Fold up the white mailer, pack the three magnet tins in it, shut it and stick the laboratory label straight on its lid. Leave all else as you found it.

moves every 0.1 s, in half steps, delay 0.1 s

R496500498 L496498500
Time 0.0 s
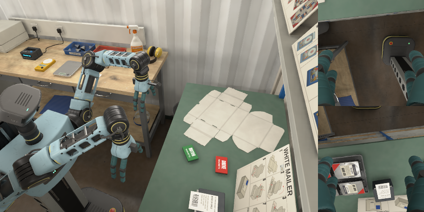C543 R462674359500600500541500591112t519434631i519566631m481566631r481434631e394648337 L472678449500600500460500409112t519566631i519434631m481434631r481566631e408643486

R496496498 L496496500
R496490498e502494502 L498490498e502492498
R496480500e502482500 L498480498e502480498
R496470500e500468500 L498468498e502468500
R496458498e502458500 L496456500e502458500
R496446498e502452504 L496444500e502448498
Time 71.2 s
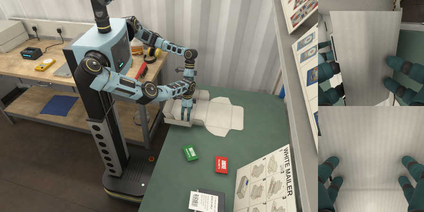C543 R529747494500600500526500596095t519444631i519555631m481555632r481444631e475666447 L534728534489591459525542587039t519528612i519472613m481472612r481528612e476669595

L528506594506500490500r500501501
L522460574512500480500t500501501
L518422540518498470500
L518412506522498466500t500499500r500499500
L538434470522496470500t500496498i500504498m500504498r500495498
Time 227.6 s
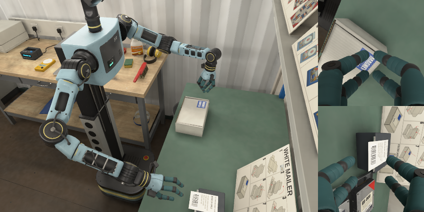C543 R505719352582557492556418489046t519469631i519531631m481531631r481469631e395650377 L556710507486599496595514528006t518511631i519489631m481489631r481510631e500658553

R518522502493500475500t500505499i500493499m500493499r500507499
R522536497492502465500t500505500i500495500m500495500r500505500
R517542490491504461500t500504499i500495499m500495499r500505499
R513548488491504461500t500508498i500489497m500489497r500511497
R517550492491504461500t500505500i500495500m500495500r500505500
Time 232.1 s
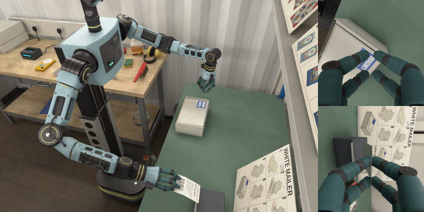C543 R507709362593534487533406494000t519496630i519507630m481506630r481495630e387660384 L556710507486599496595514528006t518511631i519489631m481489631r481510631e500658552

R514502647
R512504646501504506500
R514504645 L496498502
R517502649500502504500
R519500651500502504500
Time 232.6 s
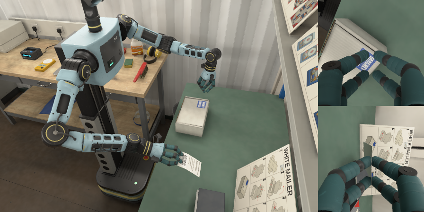C543 R512710394592536485535407492000t519495630i519507630m481506630r481495630e394657380 L556710507486599496595514528006t518511631i519489631m481489631r481510631e500658553

R521498653
R523498652500502504500
R523498652
R523498650
R521498651502500502500
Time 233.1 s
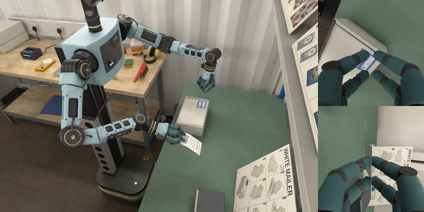C543 R516710420591537483536407492000t519495630i519507630m481506630r481495630e404672389 L556710507486599496595514528006t518511631i519489631m481489631r481510631e500658553

R521498651502502502500e556578592
R521498651e557572602
R523498650500502502500
R523498650500502502500
R521498651500502504500
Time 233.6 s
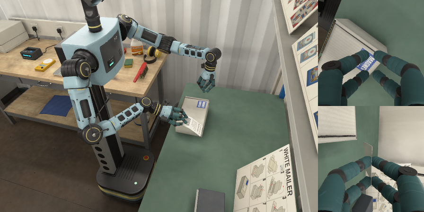C543 R522710450590539482537408490000t519495630i519507630m481506630r481495630e415685409 L556710507486599496595514528006t518511631i519489631m481489631r481510631e500658553

R521498651
R520498649502502502500
R519498641502502502500
R513496603
R505496560
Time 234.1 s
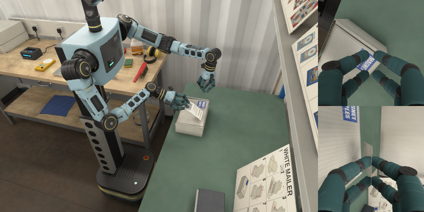C543 R527711478590540480539408489000t519495630i519507630m481506630r481495630e426690432 L556710508486599496595514528006t518511631i519489631m481489631r481510631e500658553

hold
hold
hold
hold
hold
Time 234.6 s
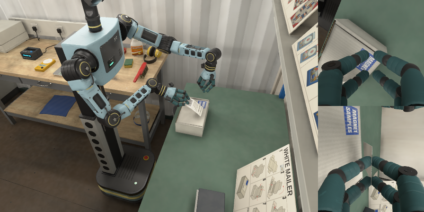C543 R527710481589540481539409489000t519495630i519507630m481506630r481495630e427690434 L556710508486599496595514528006t518511631i519489631m481489631r481510631e500658553

hold
R498500496
R497500494
hold
R498500496
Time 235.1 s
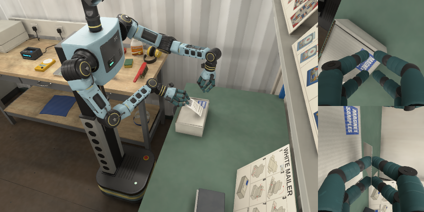C543 R527711480589540481539409489000t519495630i519507630m481506630r481495630e427690434 L556710508486599496595514528006t518511631i519489631m481489631r481510631e500658553

hold
hold
R496514499500498502500 L489504473501512494500r500501500
R492530499500498504500 L479510446501522492500i500499500m500499500
R490542499501498506500 L471516425501532488500
R490546497503498506500 L467518415501534488500r500501500
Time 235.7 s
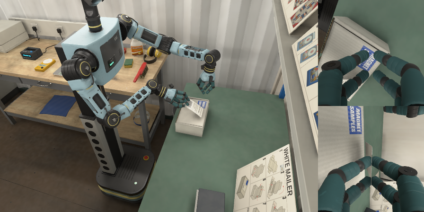C543 R526714480589542481541409489000t519495630i519507630m481506630r481495630e426690433 L554712502489599497597511520006t518511631i519489631m481489631r481511631e499659550

R490544499 L467518415502536486500i500499500m500499500
R488544499502498504500 L467518415502536488500
R488542501 L468520419501534488500
R488540501500500504500 L471522425501532490500t500501500r500501500
R490528501 L474526435499528492500
